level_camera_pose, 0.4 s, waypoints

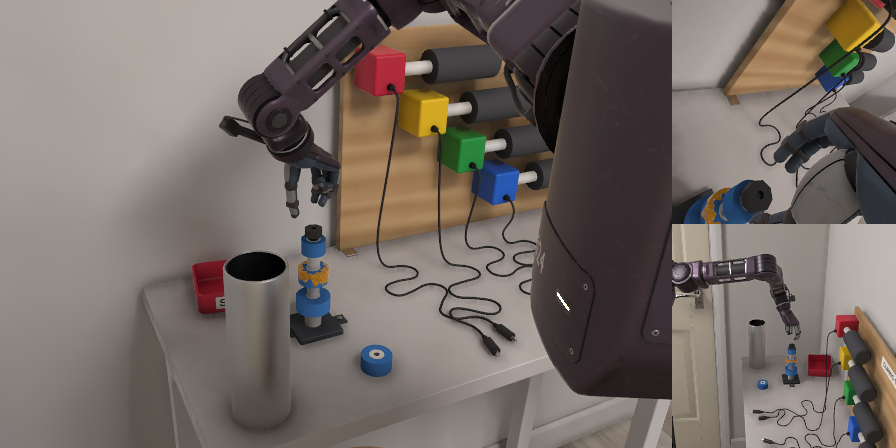R -35 415 899, -1 100 1, 59 0 81, 43, tips 13 12 104, 20 67 105, 5 67 105, -9 34 56, -18 33 50. Base. Camera 642, 1 45 90, 100 -2 0
R491604475499600501559500581043t500500500i500500500m500500500r500500500l500500500 B500500500

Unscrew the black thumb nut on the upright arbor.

R493603474500600500567500574043
